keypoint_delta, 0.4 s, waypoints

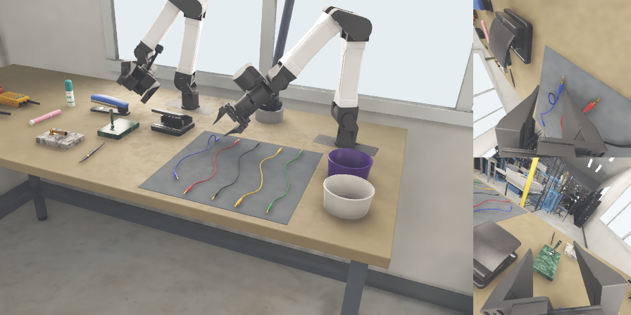R -310 453 1404, -14 13 -98, -77 -64 3, 75. L -32 550 1268, -72 70 -3, 68 69 -26, 46. Camera 1433, 1 46 89, 100 -3 0

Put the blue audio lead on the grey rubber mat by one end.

R500500500 L528442487512515485476470493
